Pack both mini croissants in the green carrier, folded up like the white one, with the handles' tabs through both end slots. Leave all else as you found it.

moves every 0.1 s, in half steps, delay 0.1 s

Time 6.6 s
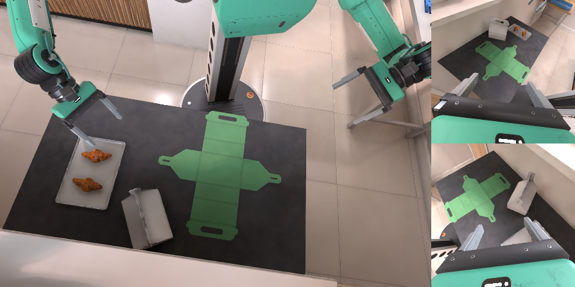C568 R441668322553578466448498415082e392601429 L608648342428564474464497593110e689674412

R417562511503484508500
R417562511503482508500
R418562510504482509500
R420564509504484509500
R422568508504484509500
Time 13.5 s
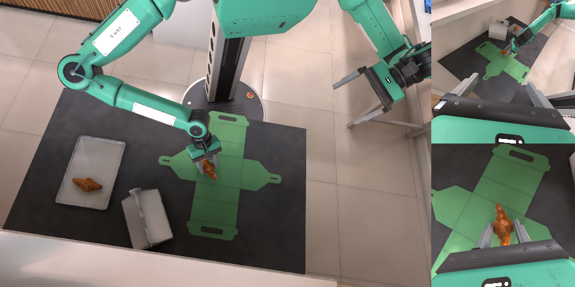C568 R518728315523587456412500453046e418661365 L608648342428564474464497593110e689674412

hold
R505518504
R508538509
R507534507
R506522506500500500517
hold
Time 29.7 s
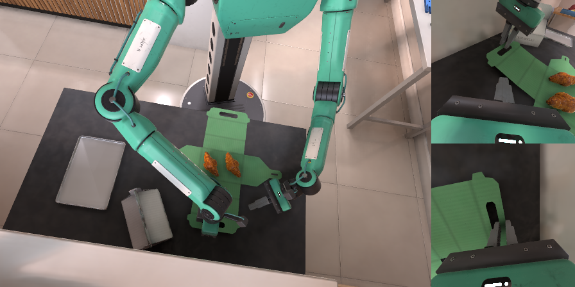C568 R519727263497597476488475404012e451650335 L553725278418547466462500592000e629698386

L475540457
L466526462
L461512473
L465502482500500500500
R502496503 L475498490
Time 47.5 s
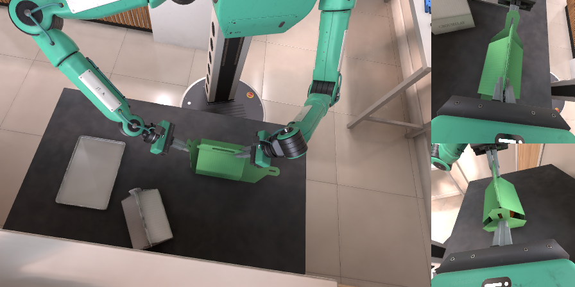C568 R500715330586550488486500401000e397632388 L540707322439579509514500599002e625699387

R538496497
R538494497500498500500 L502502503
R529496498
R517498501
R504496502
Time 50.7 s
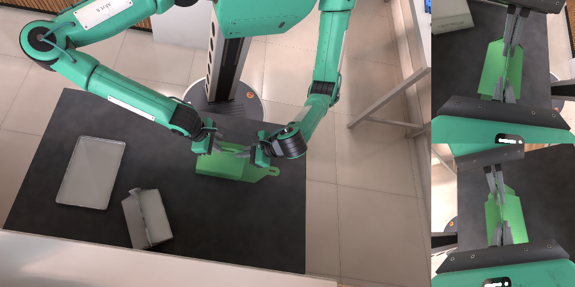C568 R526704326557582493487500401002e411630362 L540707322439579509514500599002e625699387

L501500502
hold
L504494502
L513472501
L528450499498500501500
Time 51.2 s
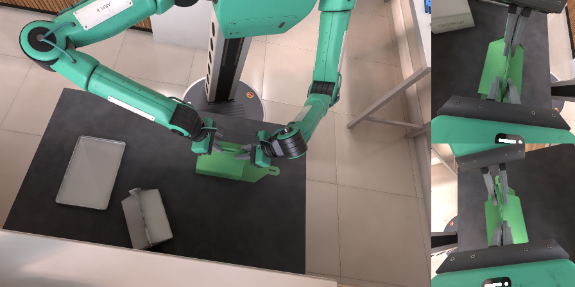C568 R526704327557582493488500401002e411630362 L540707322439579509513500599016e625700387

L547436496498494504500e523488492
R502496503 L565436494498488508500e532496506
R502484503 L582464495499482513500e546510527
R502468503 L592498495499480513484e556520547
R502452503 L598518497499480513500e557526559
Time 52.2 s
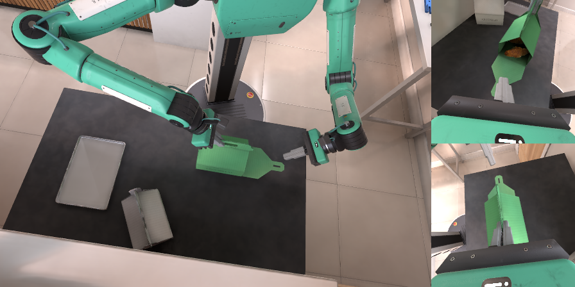C568 R526690327557582493488500401002e409626364 L584702319426565485483503598000e648705406

R501498502 L571560492497480514500e512520559
L546578487497480514500e491524553
R501498502 L517582486499478513500e474526545
L497578485498478511500e464526537
L488564489498482511500e463524528
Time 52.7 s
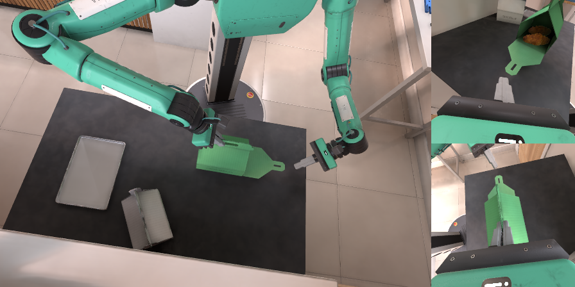C568 R526690327557582493488500401002e410625364 L596722315422554467462501592000e647713424

L487546491498484508500
L495524496499490506500
hold
hold
hold
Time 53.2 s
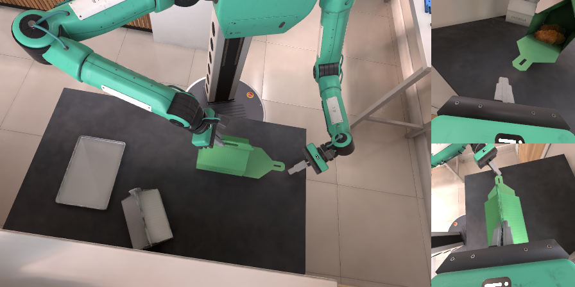C568 R526690327557582493488500401002e410625364 L595729313422550461455500589000e643715427

L499498503
hold
L498498501
hold
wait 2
L462494510
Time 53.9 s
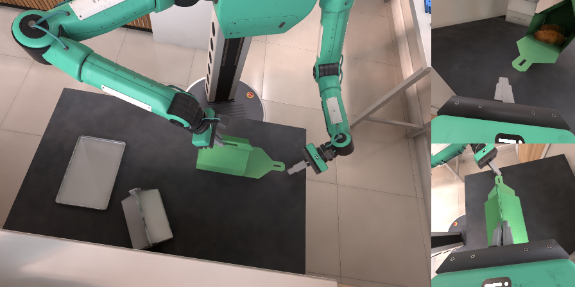C568 R526690327557582493488500401002e410625364 L594729313423550461455500589000e643715427

R501500502 L428490518500498500500
R499514503 L442478513
R499532503 L477466505e487502494
R504546502 L489468505
R504552502 L483472504
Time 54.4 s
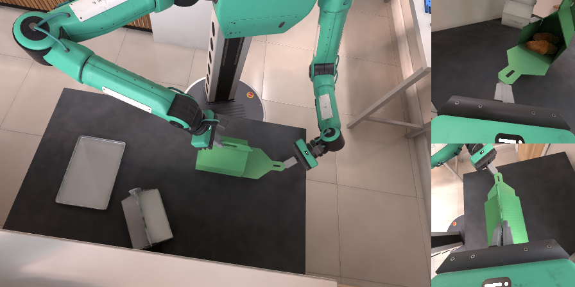C568 R526693327557582493487500401002e410627363 L583725315423550460454500589000e639717428

R499546503 L467470504
R498534504500500500500e509508492 L453468509
R499516506e504502495 L441466512
Re501498497 L432468513
L433476510
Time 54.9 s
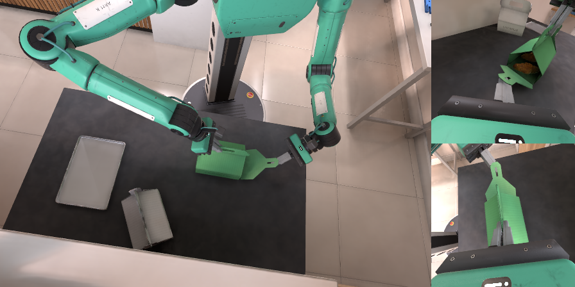C568 R526704327557582493487500401002e411630362 L573717317423550461454500589000e634717426

R502496503 L440486510
L452496510e467504497
L459508510e469504501
L460512509
L463504505
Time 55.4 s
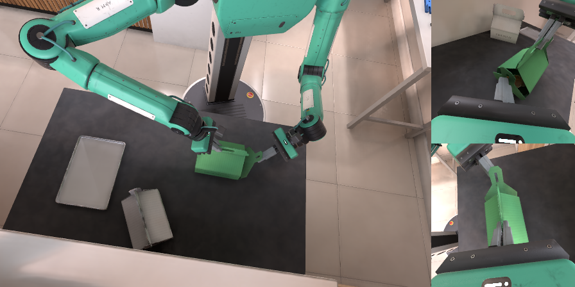C568 R526704327556582493487500401002e411629362 L558713319423549460454500589000e626719425

L470496505
L478496507
L487496506
hold
hold
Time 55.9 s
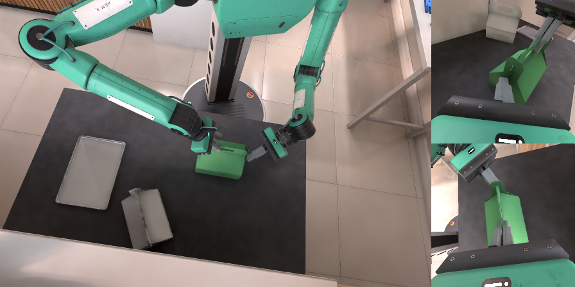C568 R526704327557582493488500401002e411629362 L551713320423550460454500589000e622719424

hold
R504498502499500498540
R504498502499500498540
R504500502500500500537
hold
hold
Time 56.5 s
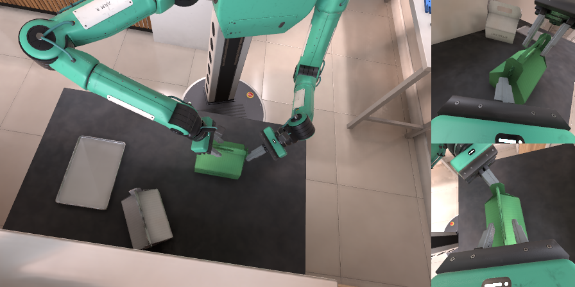C568 R526704327557582493488500401045e411630362 L550713320423550461454500589000e622719424

hold
R495488503 L512492507
R486470504 L529482515
R475450506 L544464524e524500511
R469432508 L553444530
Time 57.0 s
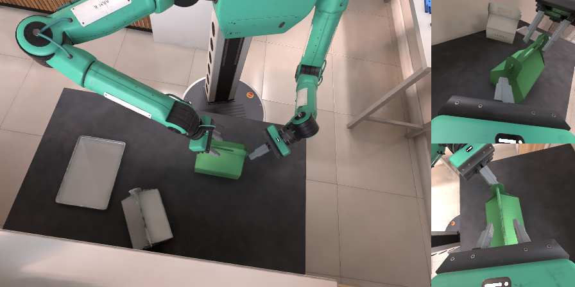C568 R524700327557582493488501401045e410629364 L554711322423550461454500589000e624719425

R467424507 L553430530500500500540
R468420506 L551422527500500500540
R472422504 L543422522500500500540e528490480
R477428505 L536426519500500500528e521490477
R480440506 L530438517e518488476
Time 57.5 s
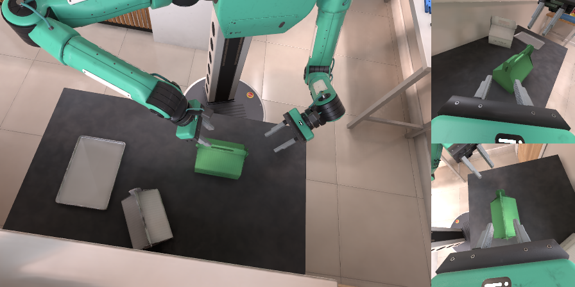C568 R515680328557582493488500401045e402623375 L567691329423550460454500589059e633717424

R484452505 L525450513e516490480
R493468504 L515468509
R499486503 L508484505
hold
R501498502
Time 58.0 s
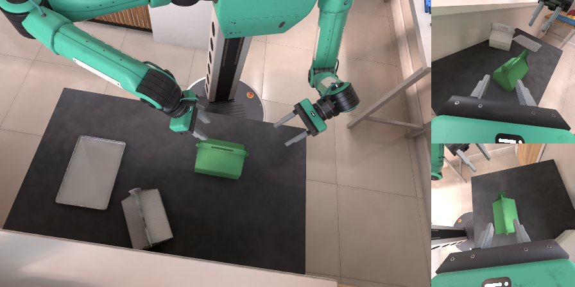C568 R512671329557582493488500401045e400621380 L572682331423550460454500589060e636715420

hold
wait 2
R504498502 L502500503
hold
hold
R502498503
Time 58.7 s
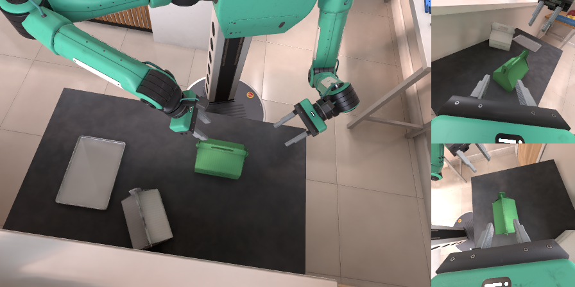C568 R512671329557582493488500401045e400621380 L572682331423550460454500589060e636715420

hold
hold
hold
hold
hold
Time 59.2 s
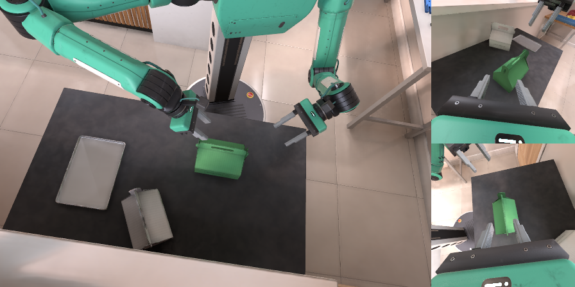C568 R512671329557582493488500401045e400621380 L572682331423550460454500589060e636715420

hold
hold
hold
hold
hold
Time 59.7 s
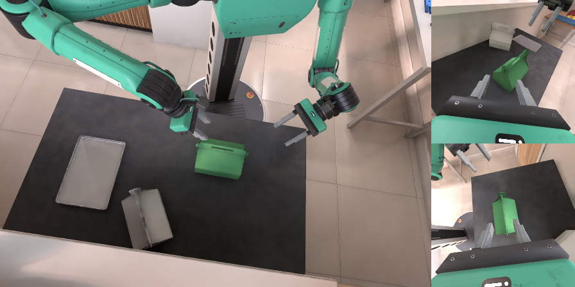C568 R512671329557582493488500401045e400621380 L572682331423550460454500589060e636715420

done
